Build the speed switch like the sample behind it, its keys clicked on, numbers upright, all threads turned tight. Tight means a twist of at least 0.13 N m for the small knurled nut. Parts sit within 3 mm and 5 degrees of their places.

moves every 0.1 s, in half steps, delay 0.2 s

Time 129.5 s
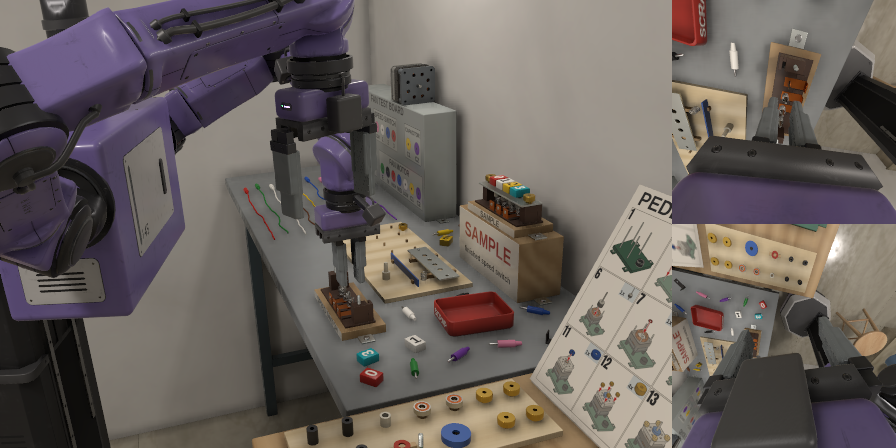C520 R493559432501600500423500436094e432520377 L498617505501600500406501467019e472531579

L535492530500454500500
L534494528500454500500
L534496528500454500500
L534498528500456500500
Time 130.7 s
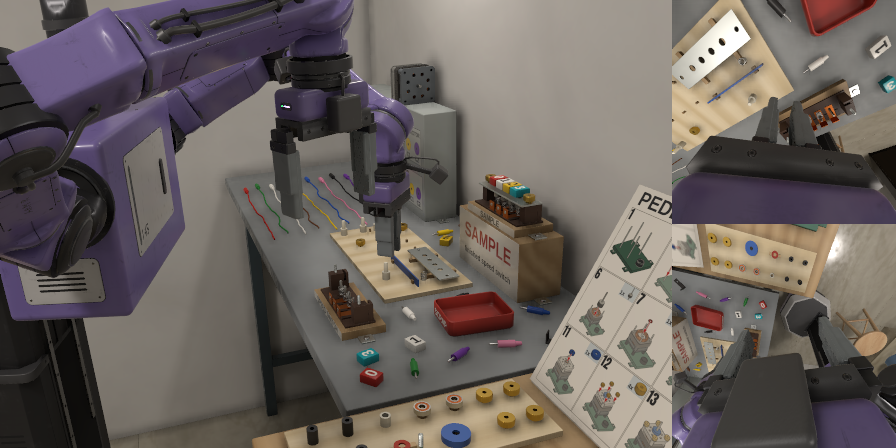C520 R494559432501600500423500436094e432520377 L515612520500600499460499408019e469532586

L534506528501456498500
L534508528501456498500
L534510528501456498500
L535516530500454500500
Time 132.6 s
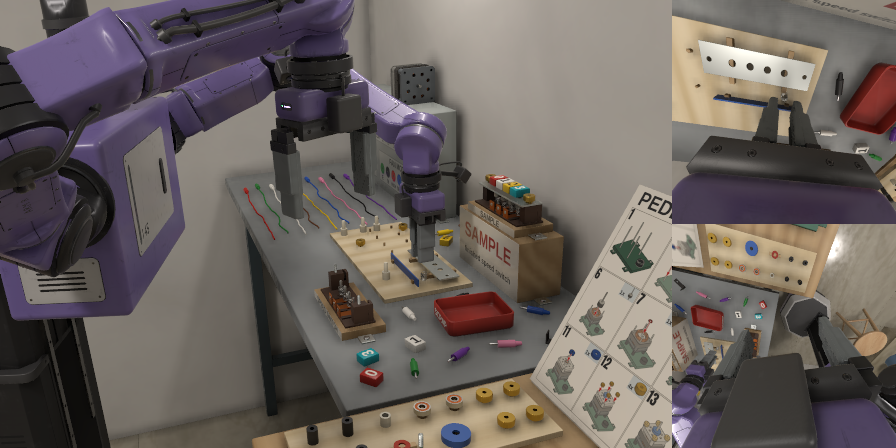C520 R494559432501600500423500436094e432520377 L530622533500600500529500404022e472538586

L500526500
L500512500
hold
hold
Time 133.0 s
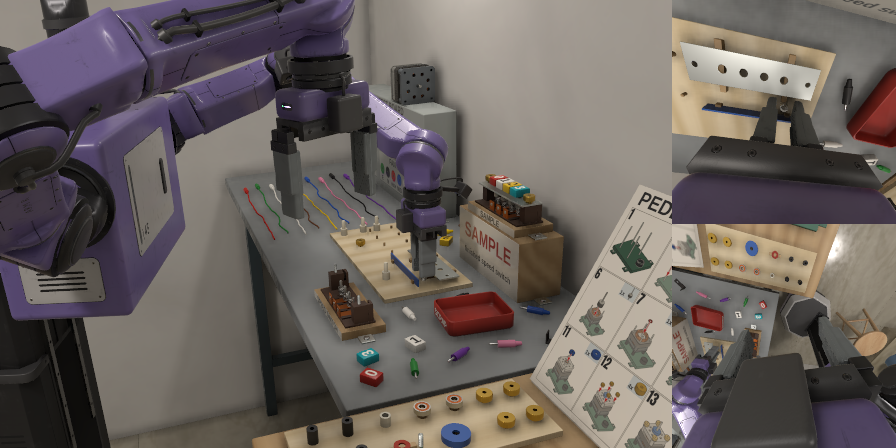C520 R494559432501600500423500436094e432520377 L531629533500600500529500404022e473542585

hold
L500500500500500500484
hold
hold
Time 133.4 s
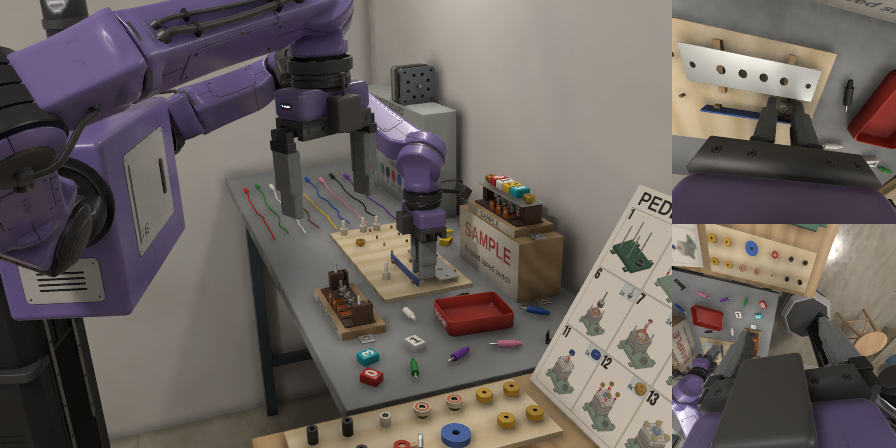C520 R494559432501600500423500436094e432520377 L531630533500600500529500404020e474542585

hold
L498496499
L498482499
L498462499500502500500
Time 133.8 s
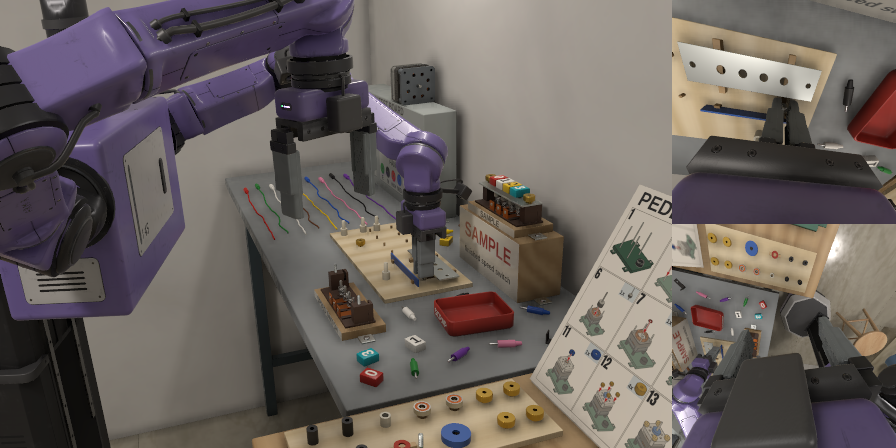C520 R494559432501600500423500436094e432520377 L531630533500600500529500404010e474542585

L492432492500512500500
L482414483500524500500
L472420474500536500500
L467440468500544500500
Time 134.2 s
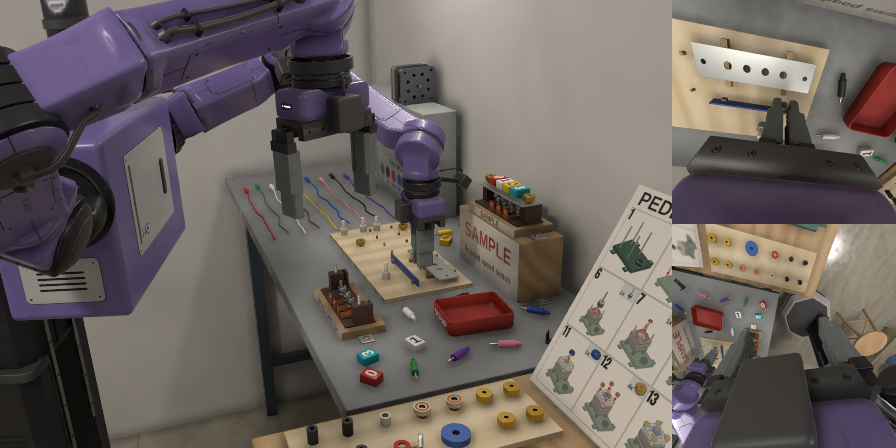C520 R494559432501600500423500436094e432520377 L530622532500600500525500403010e472539586

L466462466500546500500
L466476464500548500500
L464484463500548500500
L464488463500550500500
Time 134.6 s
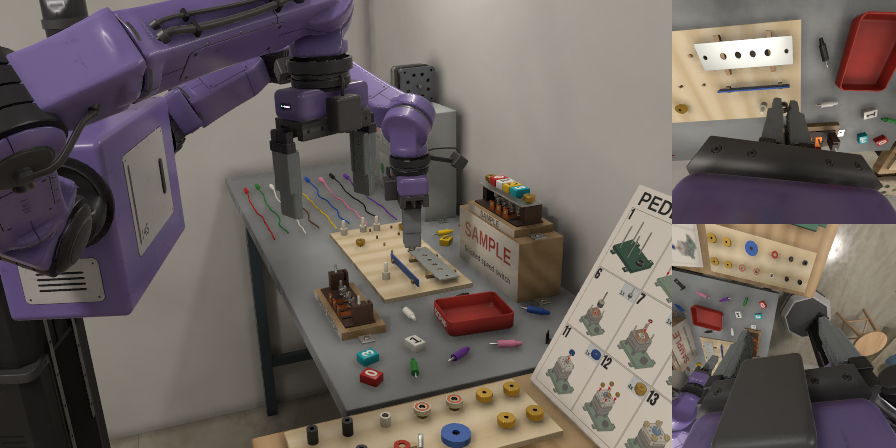C520 R493559432501600500423500436094e432520377 L525613528500600500504500400010e470533586

L464492463500550500500
L464494463500548500500
L464498465500548500500
L464498465499548502500
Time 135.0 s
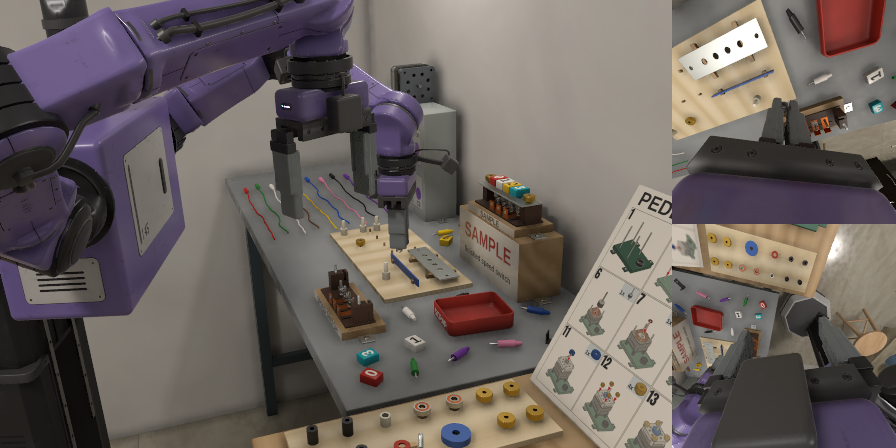C520 R494559432501600500423500436094e432520377 L519610521501600500474500403010e469531585

L466500466499548502500
L464500463500548500500
L464502463500548500500
L464502463500548500500
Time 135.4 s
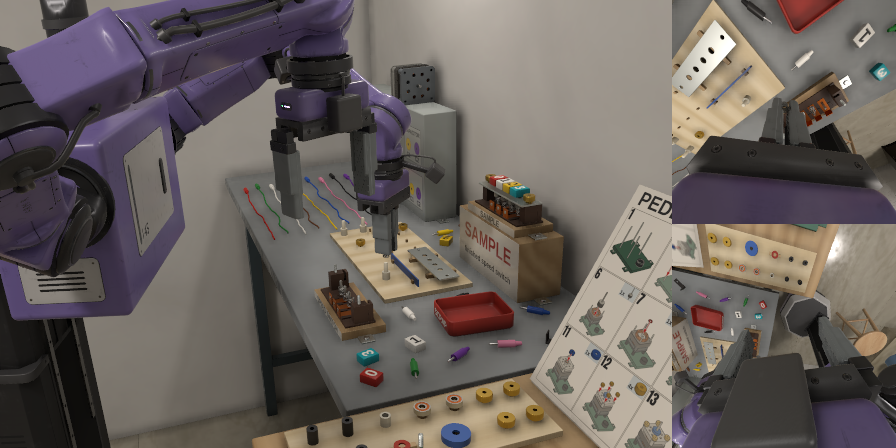C520 R494559432501600500423500436094e432520377 L512610514500600500444500417010e470530583

L464504465500548500500
L464504465500548500500
L464506465500548500500
L464510463500548500500
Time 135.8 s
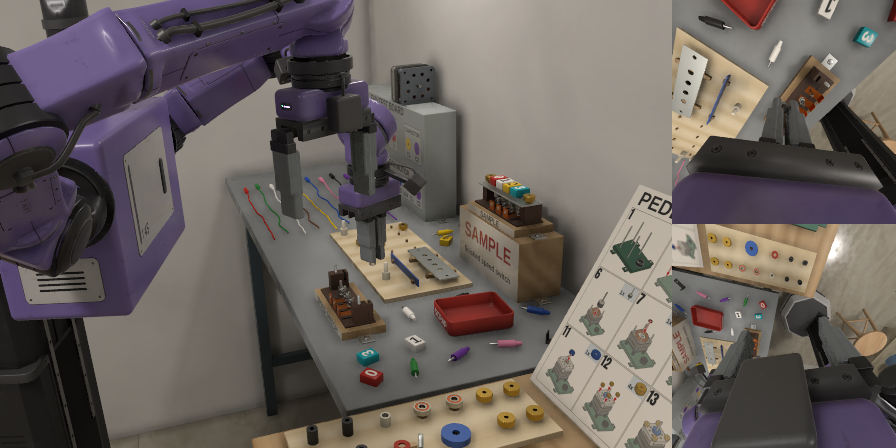C520 R494559432501600500423500436094e432520377 L506610508500600500422500437010e471529580

L466518464500548500500
L470528467500544500500
L479536480499530502500
L488540491
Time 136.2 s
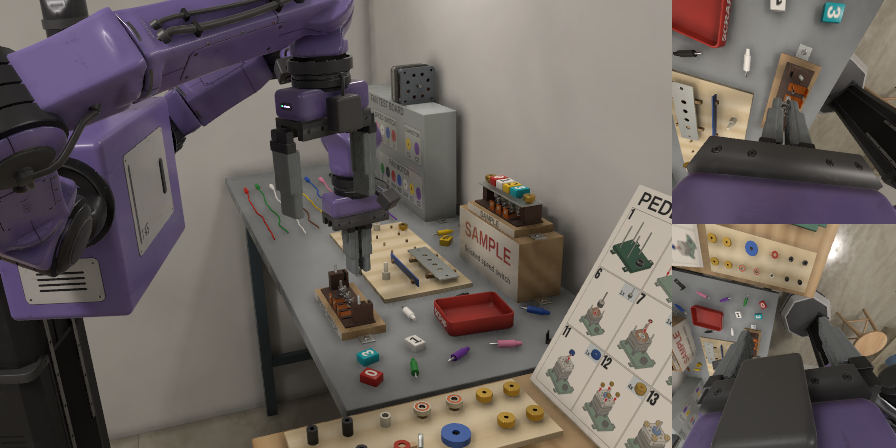C520 R494559432501600500423500436094e432520377 L500612501500600500408500462010e472529576

L496530499
hold
hold
hold
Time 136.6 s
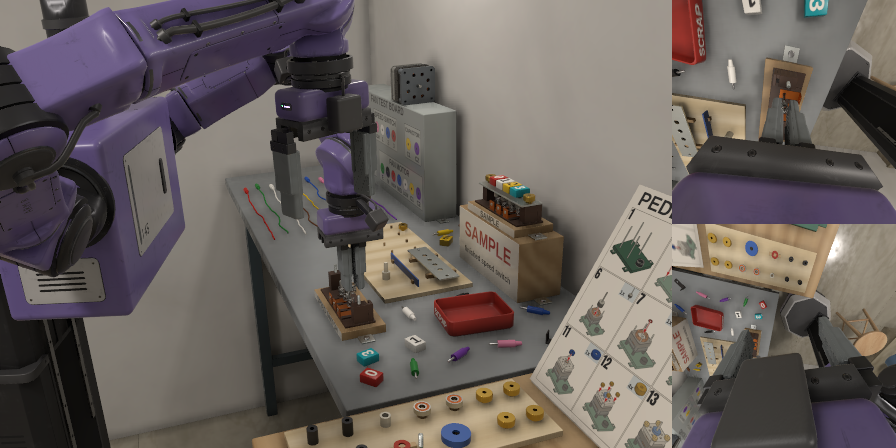C520 R494559432501600500423500436094e432520377 L498618499499600500404500471010e474532574

hold
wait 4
L501504498
L501508496
L501512498
